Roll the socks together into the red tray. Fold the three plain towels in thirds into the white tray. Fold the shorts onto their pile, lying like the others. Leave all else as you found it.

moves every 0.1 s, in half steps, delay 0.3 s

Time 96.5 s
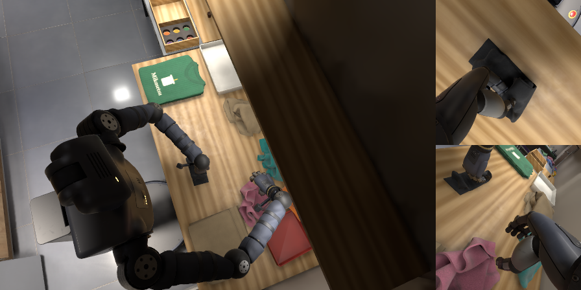C571 R573803299500600500453500588055t515512624i521581625m504582625r488582622l472584609e538737222 L499830338487565575488424564004t518459623i516438625m503442624r487445622l472444609e450762372

R500500500 L502504493503500500500
hold
hold
hold
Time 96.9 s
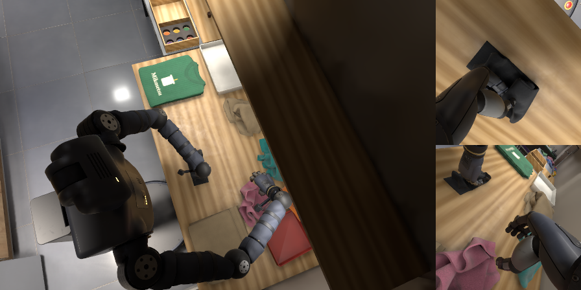C571 R573803299500600500453500588055t515512624i521581625m504582625r488582622l472584609e538737222 L501832336488559580491419558004t518459623i515438625m503442624r487445622l472444609e455764366

hold
hold
L500500500
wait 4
L500498500t503468482i504522492
L502496499t502472485i504520493m501509496
L500492497t500480491i504516495m501506498r500498500l500498500
L499490496t498496498i503507498m501500500r500494500l500494500
L500492494t497512502i503495500m501491501r501488500l500490500
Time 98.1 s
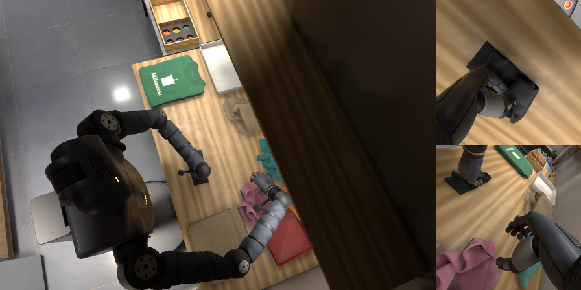C571 R573803299500600500453500588055t515512624i521581625m504582625r488582622l472584609e538737222 L501832336488559580491419558004t518459623i516438625m503442624r487446622l472444609e455764366

L502492493t496508501i502499500m500496500r501494500l500493500
L501492489t496515501i502492500m500490500r500491500l500490500
L501494489t498507500i501497500m500497500r500497500l500496500
L501496489t500507500i500494500m500494500r500493500l500493500
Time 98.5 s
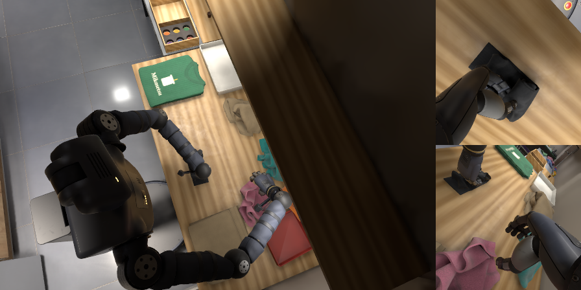C571 R573803299500600500453500588055t515512624i521581625m504582625r488582622l472584609e538737222 L501830335488559580491419558015t517467624i520436625m504437625r487437622l472436609e455764366

L501494489t501502500i499498500m500498500r500497500l500497500
L501492489497500500500t501503500i499496500m500496500r500495500l500495500
L502492490496500498500t500503500i500497500m500497500
L502492493493500498500t500503500i500496500m500497500r500497500l500496500
